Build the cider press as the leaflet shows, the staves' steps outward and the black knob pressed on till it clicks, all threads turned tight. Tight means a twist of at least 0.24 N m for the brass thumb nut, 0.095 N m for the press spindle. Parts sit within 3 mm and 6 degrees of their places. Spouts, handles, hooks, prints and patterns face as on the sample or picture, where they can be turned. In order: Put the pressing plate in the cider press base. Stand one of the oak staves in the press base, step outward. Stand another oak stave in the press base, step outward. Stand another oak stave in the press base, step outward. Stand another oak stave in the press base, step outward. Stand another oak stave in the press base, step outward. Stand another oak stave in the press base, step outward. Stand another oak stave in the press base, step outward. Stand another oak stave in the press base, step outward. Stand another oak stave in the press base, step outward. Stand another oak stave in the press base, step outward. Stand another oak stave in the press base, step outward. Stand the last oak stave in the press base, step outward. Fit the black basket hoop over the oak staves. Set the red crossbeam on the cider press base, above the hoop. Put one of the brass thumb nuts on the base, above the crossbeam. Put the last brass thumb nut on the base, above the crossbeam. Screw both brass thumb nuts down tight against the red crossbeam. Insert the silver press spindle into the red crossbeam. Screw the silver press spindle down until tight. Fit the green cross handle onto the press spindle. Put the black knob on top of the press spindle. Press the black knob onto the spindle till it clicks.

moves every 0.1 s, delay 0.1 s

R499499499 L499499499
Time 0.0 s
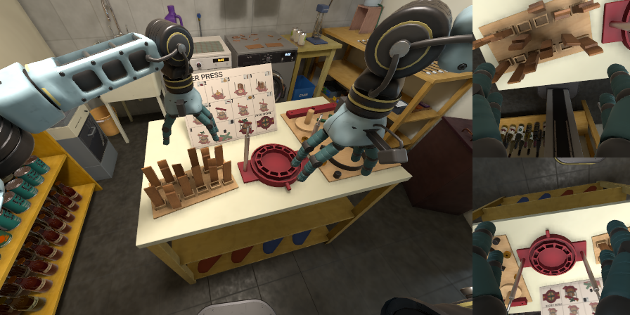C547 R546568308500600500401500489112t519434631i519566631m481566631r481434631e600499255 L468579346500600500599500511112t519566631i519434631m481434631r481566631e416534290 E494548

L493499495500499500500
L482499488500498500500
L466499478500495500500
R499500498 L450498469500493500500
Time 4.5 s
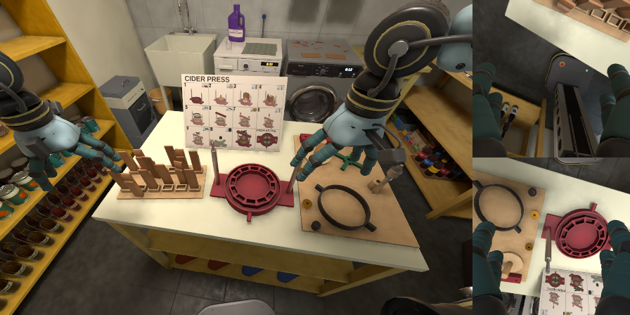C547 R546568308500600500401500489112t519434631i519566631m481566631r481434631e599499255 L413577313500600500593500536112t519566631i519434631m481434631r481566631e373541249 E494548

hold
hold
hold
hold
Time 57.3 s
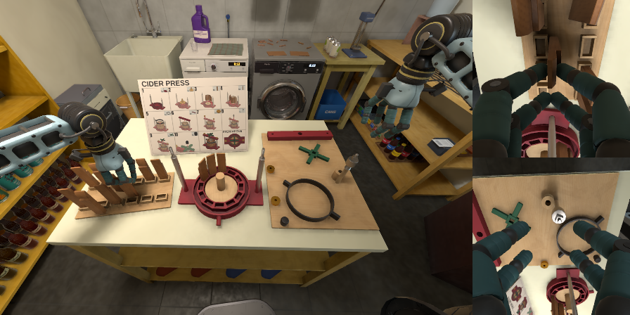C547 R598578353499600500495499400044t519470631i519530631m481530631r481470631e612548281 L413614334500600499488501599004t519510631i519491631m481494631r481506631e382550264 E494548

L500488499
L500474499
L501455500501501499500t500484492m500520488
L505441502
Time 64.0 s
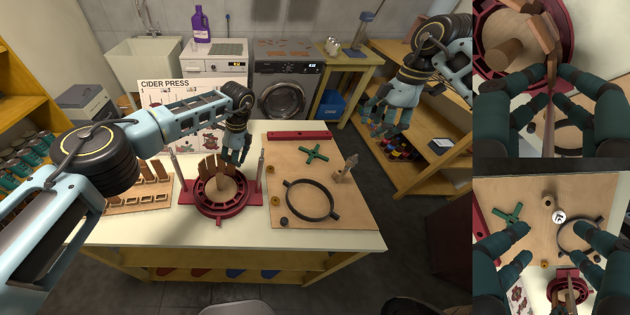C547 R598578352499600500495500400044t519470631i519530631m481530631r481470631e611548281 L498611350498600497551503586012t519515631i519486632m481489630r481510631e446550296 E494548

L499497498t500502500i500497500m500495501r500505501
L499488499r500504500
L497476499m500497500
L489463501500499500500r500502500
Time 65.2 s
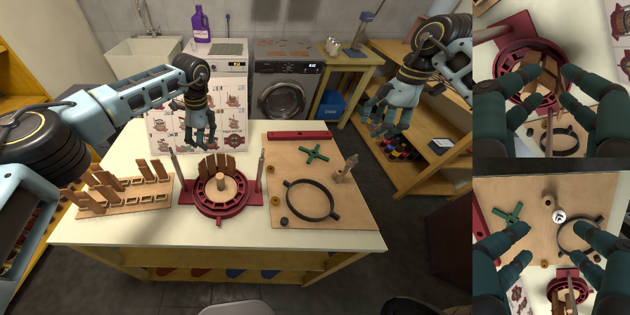C547 R598578352499600500495499400044t519470631i519530631m481530631r481470631e612548281 L469597358499600498536502593020t519518631i519482631m481483631r481517631e427544294 E494548

L423504493501485500500
L424504483501485500500
L427504474500485500500
L431504464500485500500
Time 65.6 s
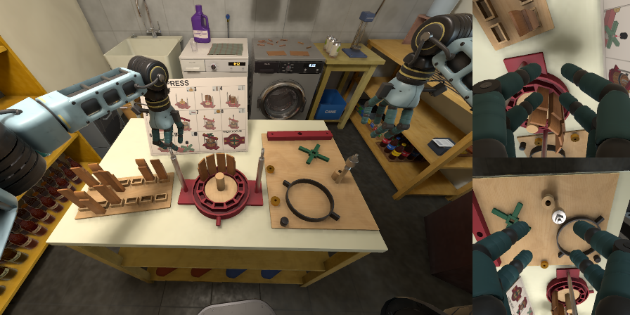C547 R598578352499600500495499400044t519470631i519530631m481530631r481470631e612548281 L444599357500600499519501598020t519518631i519482631m481483631r481517631e409545289 E494548

L435504457500486500500e445499457
L439504451500486500500
L442503448500486500500
L444503447499487500500
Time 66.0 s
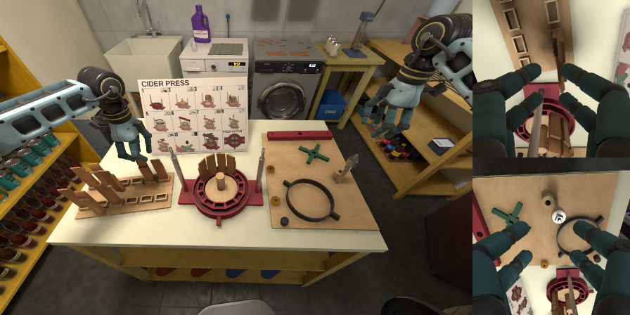C547 R598578352499600499495499400044t519470631i519530631m481530631r481470631e612548281 L422600345500600500503500600020t519518631i519482631m481483631r481517631e390544275 E494548

L448504450499488500500
L460510461499491500500
L474515474499494500500
L487513487499497500500
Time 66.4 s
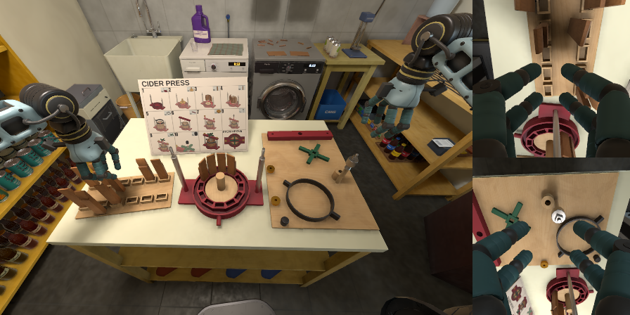C547 R598578353499600500495499400044t519470631i519530631m481530631r481470631e612548281 L405602330500600500489500599020t519518631i519482631m481483631r481517631e378546258 E494548

L495508495
hold
hold
hold
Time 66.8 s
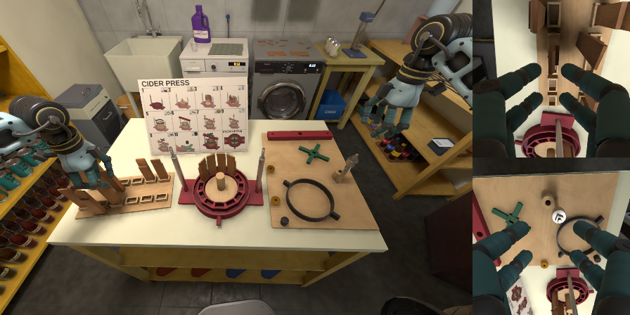C547 R598578353499600499495499400044t519470631i519530631m481530631r481470631e612548281 L402605326500600499486501599020t519518631i519482631m481483631r481517631e376547254 E494548

hold
hold
L501500499
L501500500
hold
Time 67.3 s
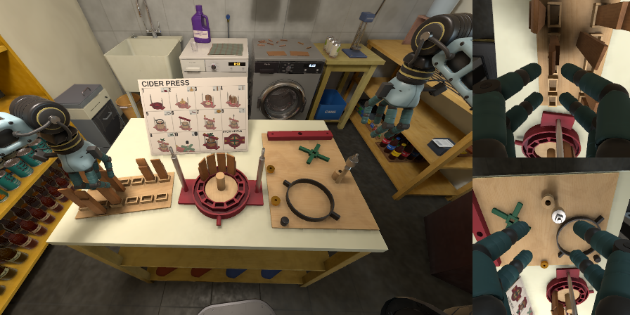C547 R598578353499600500495500400044t519470631i519530631m481530631r481470631e612548281 L402605326500600499486501599020t519518631i519482631m481483631r481517631e376547254 E494548

hold
hold
L500507499
L500515499501501500500t500495500i500506500m500505500r500495500
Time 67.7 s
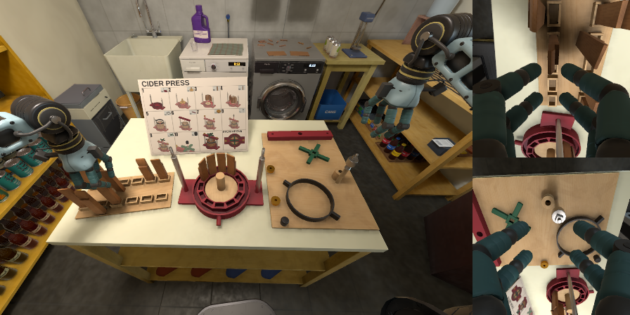C547 R598578353499600500495500400044t519470631i519530631m481530631r481470631e612548281 L402606327500600499486501599020t519518631i519482631m481483631r481517631e376547255 E494548

L500522499
L500522499t500495500i500506500m500505500r500495500
L500515499t500495500i500506500m500505500r500495500
L500508499t500495500i500506500m500505500r500495500
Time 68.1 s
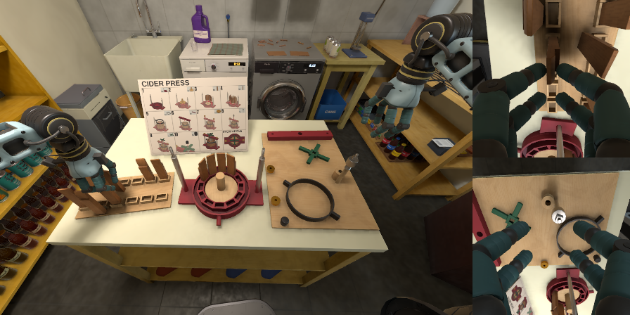C547 R598578353499600500495500400044t519470631i519530631m481530631r481470631e612548281 L402612327500600500487500599009t519512631i519488631m481487631r481513631e376549255 E494548

Lt500495500i500506500m500505500r500495500
Lt500500499i500501499m500505500r500495500
L500500499m500505500r500495500
Lt500492497i500512495m500507497r500493497
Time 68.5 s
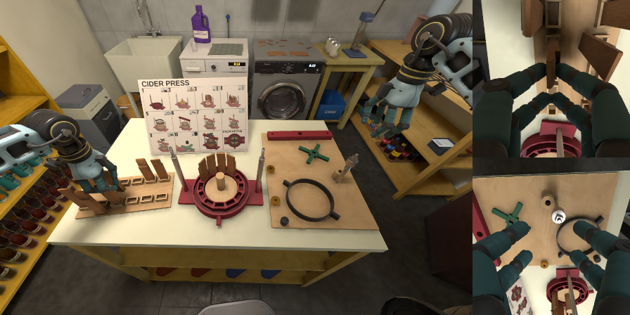C547 R598578353499600500495500400044t519470631i519530631m481530631r481470631e612548282 L402613327500600500487500599006t519511631i519489632m481493631r481507631e376550255 E494548

Lt500486494i500520490m500515491r500485491
L500497499t500482492i500527486m500522486r500478486
L500487499
L503476498500501500500m500520488
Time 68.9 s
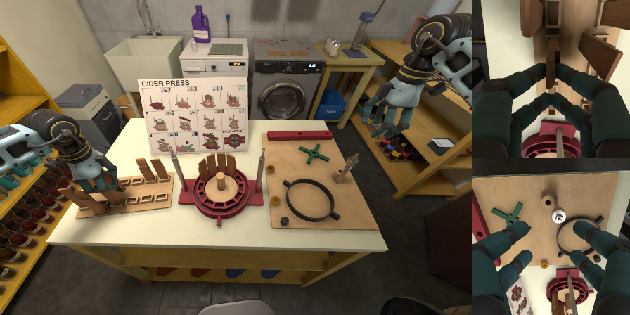C547 R598578353499600500495500400044t519470631i519530631m481530631r481470631e612548281 L402613327500600500487500599002t519509631i519490631m481495630r481505630e376550255 E494548

L518466496500506500500r500480488
L536463492500511500500
L555465489500517501500e508485515
L566470487500521501500
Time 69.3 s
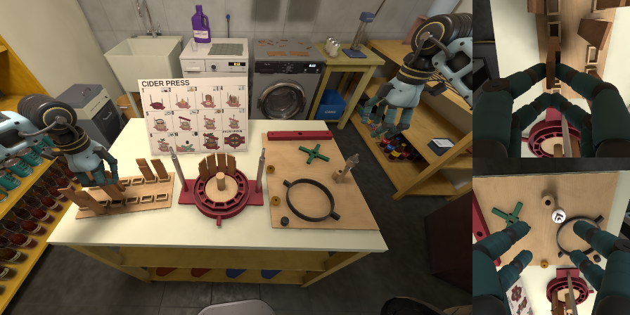C547 R598578353500600500495500400044t519470631i519530631m481530631r481470631e612548281 L409603326500600500494500600002t519509631i519491632m481495630r481505630e377547255 E494548

L572474485499523501500
L574475485499524500500
L574475485499524500500
L575476485499524499500
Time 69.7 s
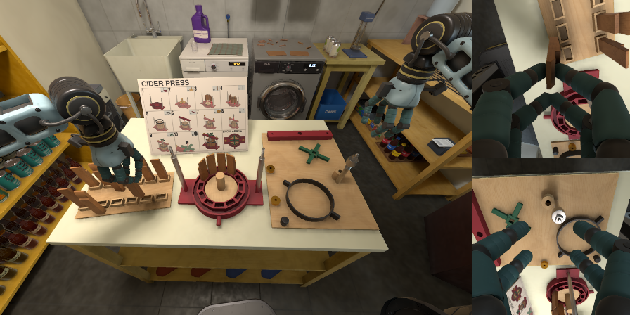C547 R598578353499600500495500400044t519470631i519530631m481530631r481470631e612548281 L432594321499600500520500598002t519509631i519491632m481495630r481505630e381543262 E494548

L575476486499525499500
L575476488499525499500
L576475493499525499500e547482540
L576475498499525499500
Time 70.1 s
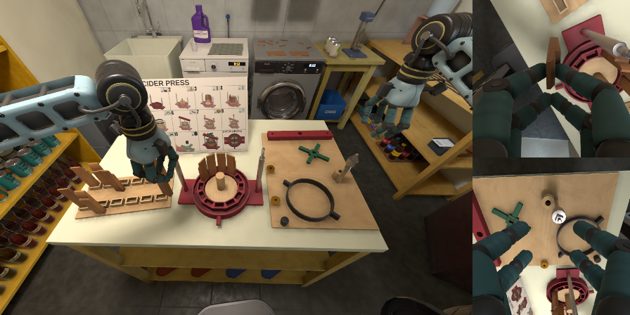C547 R598577353500600500495500400044t519470631i519530631m481530631r481470631e612548281 L456586318498600500546501589002t519509631i519491632m481495630r481505630e391538275 E494548

L575475505499525500500
L573475513500525500500
L568476525500524499500
L562478538500523499500
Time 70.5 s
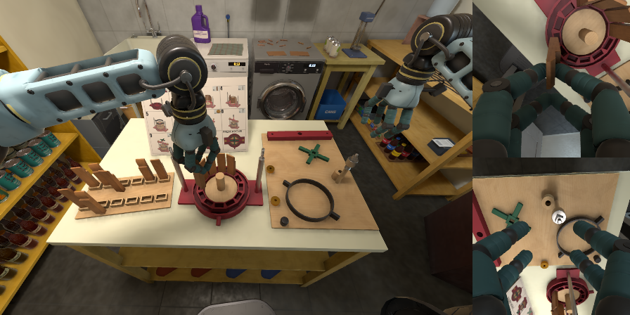C547 R598578353499600500495500400044t519470631i519530631m481530631r481470631e611548281 L480578320497600499569503572002t519509631i519491632m481495630r481505630e410533287 E494548

L554485550500521499500
L546496555500519499500
L535521547501515499500
L524545535502510499500
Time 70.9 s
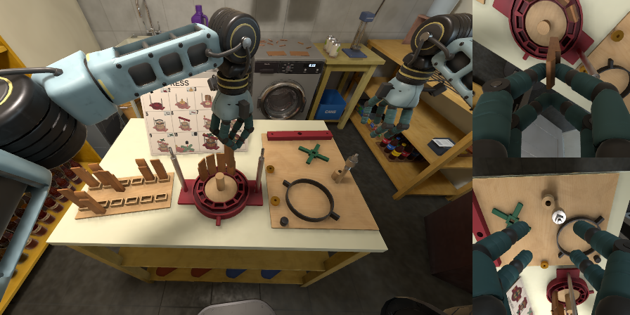C547 R598578353500600500495500400044t519470631i519530631m481530631r481470631e611548281 L498574336497600497584504554002t519509631i519491632m481495630r481505630e434531293 E494548

L512564519
L504569509502502499500
L500561502
L499546500
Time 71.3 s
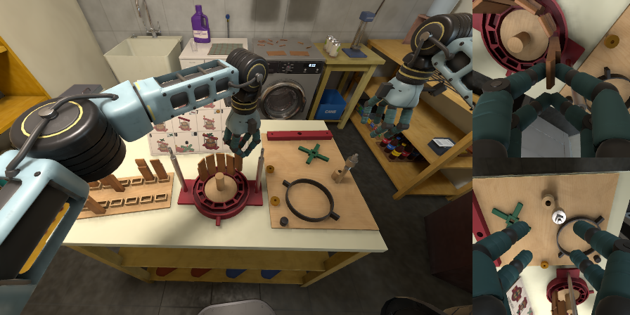C547 R598578352499600500495500400044t519470631i519530631m481530631r481470631e611548281 L503593343498600498587503549002t519509631i519491632m481495630r481505630e444540295 E494548

L499527499
hold
hold
hold
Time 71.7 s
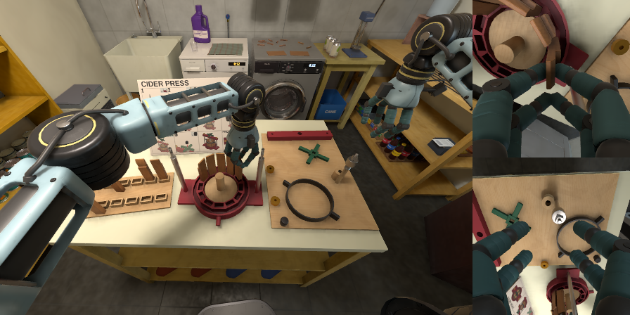C547 R598578352499600500495500400044t519470631i519530631m481530631r481470631e611548281 L503603343498600499587502549002t519509631i519491632m481495630r481505630e443545296 E494548

hold
hold
hold
L498499498
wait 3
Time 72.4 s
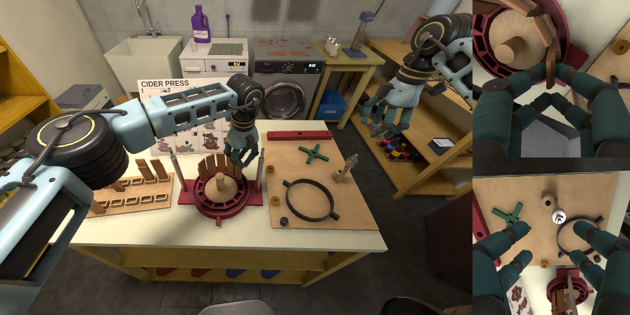C547 R598578352499600500495500400044t519470631i519530631m481530631r481470631e611548281 L502603343498600499587502549002t519509631i519491632m481495630r481505630e443545296 E494548

hold
L499501498500501500500
L499503497
L499505497
L499505497500501500500
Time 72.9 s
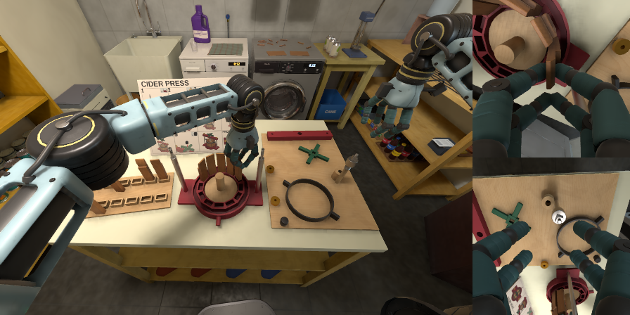C547 R598578352499600500495500400044t519470631i519530631m481530631r481470631e611548281 L502603343498600499588502548002t519509631i519491632m481495630r481505630e443546296 E494548

L499505498
L499505498
L499504498
L498503498
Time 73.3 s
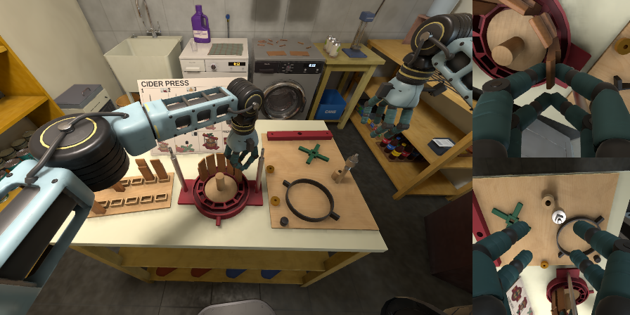C547 R598578352499600500495500400044t519470631i519530631m481530631r481470631e611548281 L502605342498600499588502547002t519509631i519491632m481495630r481505630e442546296 E494548

hold
hold
L499499499
hold
hold
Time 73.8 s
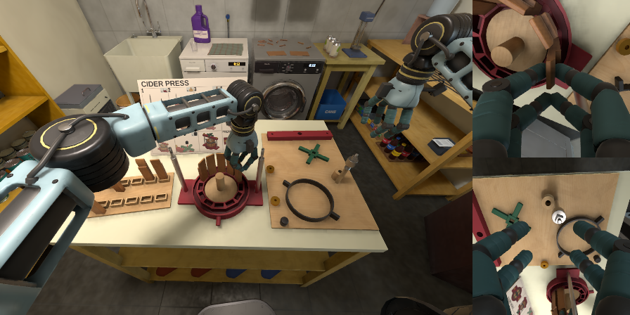C547 R598578352499600500495500400044t519470631i519530631m481530631r481470631e611548281 L502606342498600499588502547002t519509631i519491632m481495630r481505630e442547296 E494548

L499504498
L499509498
L499512498
L499512499
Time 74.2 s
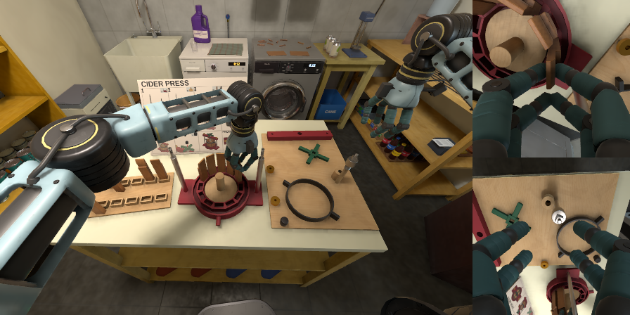C547 R598578352499600500495500400044t519470631i519530631m481530631r481470631e611548281 L502607342498600499588502547002t519509631i519491632m481495630r481505630e442547296 E494548

L499508499
Lt500488495i500520490m500515492r500484492
Lt500496498i500507497m500505497r500495497
Lt500501500i500499500m500499500r500501500
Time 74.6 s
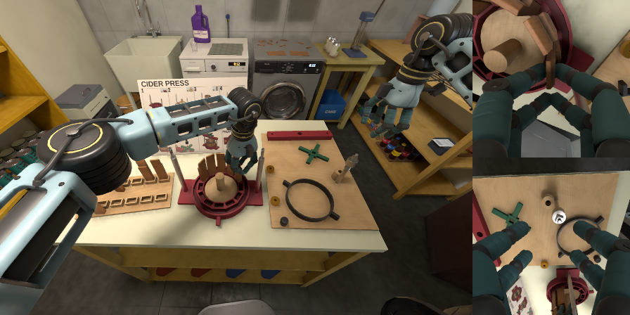C547 R598578352499600500495500400044t519470631i519530631m481530631r481470631e611548281 L502610342498600499588502547003t519509631i519490632m481495630r481505630e443549296 E494548

Lt500503500i500497500m500497500r500503500
L499500499t500505500i500495500m500495500r500505500
Lt500506500i500495499m500494500r500506500
Lt500503500i500497499m500494500r500506500
Lm500496501
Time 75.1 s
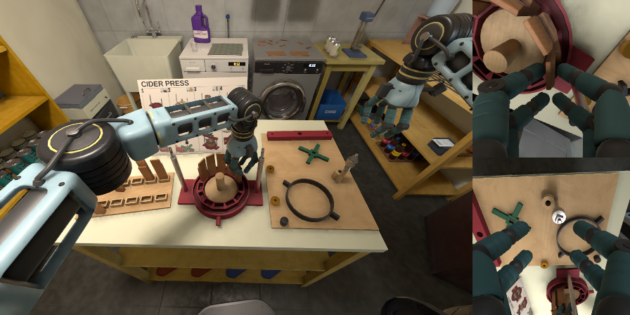C547 R598578352499600500495499400044t519470631i519530631m481530631r481470631e611548281 L502611342498600499588502547013t519514631i519486632m481490630r481510630e443549296 E494548

L499497498t500502500i500498500m500495501r500506501
L499488498
L497475499
L488463504501497501500m500498500
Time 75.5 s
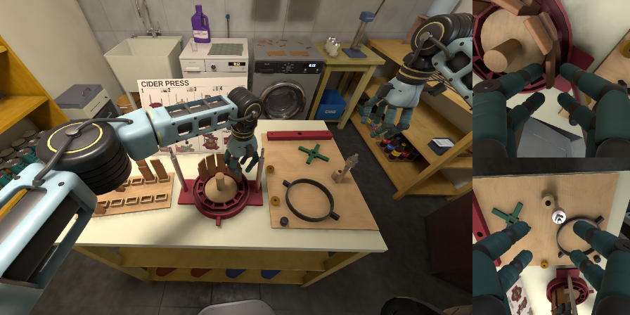C547 R598578352499600500495500400044t519470631i519530631m481530631r481470631e611548281 L502610342498600499588502547017t519517631i519484631m481484631r481516631e443549296 E494548

L476458510501494503500
L458468519501488504500
L444484526501484505500
L433498531502481506500
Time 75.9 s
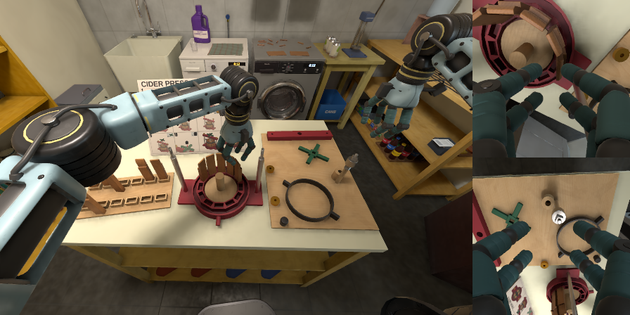C547 R598578352499600500495500400044t519470631i519530631m481530631r481470631e611548281 L496598345496600500585504552019t519517631i519483631m481483631r481518631e439543296 E494548

L429503533502481507500
L427504530503480507500
L426505525503480508500
L424505517504479508500
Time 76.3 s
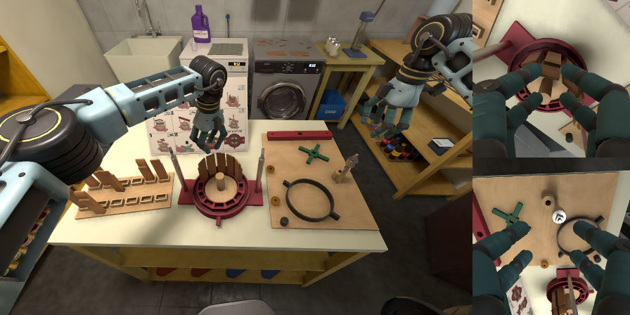C547 R598578352499600500495500400044t519470631i519530631m481530631r481470631e612548281 L474598356489599500572508569019t519517631i519483631m481483631r481518631e433542295 E494548

L422505509505479508500
L421505499505478508500
L422506489506478508500
L424506479506479507500
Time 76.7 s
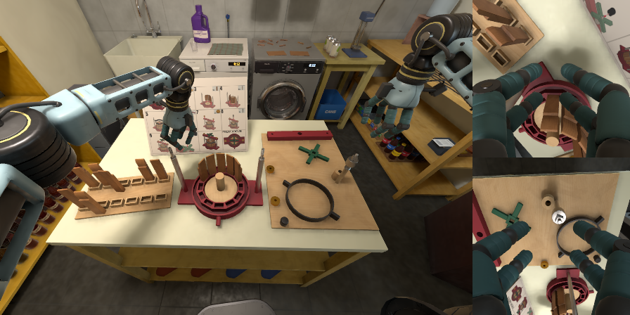C547 R598578352499600500495500400044t519470631i519530631m481530631r481470631e611548281 L449600361481598501552509585019t519517631i519483631m481483631r481518631e421543293 E494548

L426506471506480507500
L429505465505481507500e447495469
L430504462505481507500e450496465
L433505460506481506500e454497463
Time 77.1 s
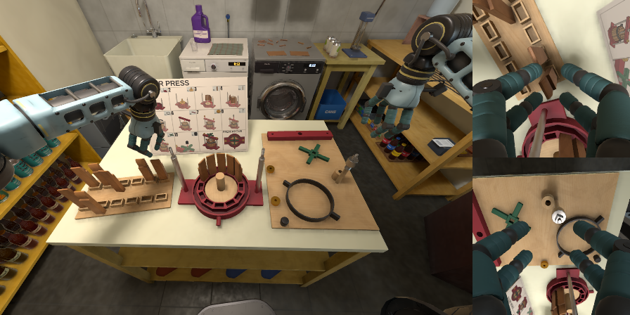C547 R598578352499600499495499400044t519470631i519530631m481530631r481470631e612548281 L424602354473596502530506595019t519517631i519483631m481483631r481518631e403542285 E494548

L437506462506482506500
L452511470504486505500
L468515480503491503500
L484513490
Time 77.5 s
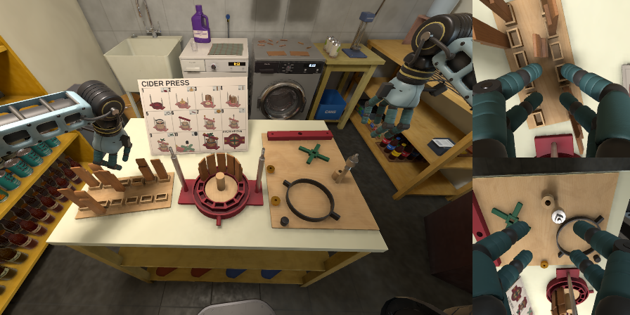C547 R598578353499600500495499400044t519470631i519530631m481530631r481470631e612548281 L404603342466594503510501600019t519517631i519483631m481483631r481518631e388541272 E494548

L494508496
hold
hold
hold
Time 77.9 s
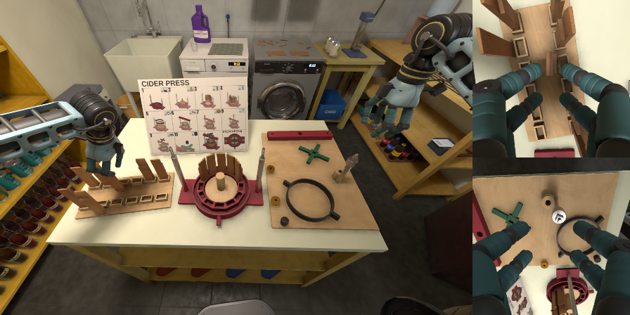C547 R598578353499600499495499400044t519470631i519530631m481530631r481470631e612548281 L400607340465593503506500600019t519517631i519483631m481482631r481518631e386542270 E494548

hold
hold
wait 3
L500508498500501500500
L501516498t500495500i500505500m500505500r500494500
